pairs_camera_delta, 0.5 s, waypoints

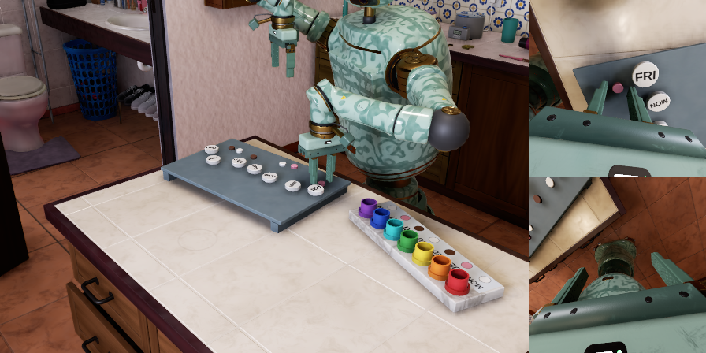R 53 -325 1727, 1 90 45, -34 -42 84, 110. L 142 4 1446, 1 89 45, -92 19 -35, 35. Base. Camera 701, -1 -90 -44

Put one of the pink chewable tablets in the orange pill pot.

R: position x=+0 y=+0 z=+0 | L: position x=+0 y=+4 z=+1 rotation rx=+0.4 ry=-0.1 rz=+0.2 grip=-19 | base forward=+0 left=+0 turn_left=+0.0
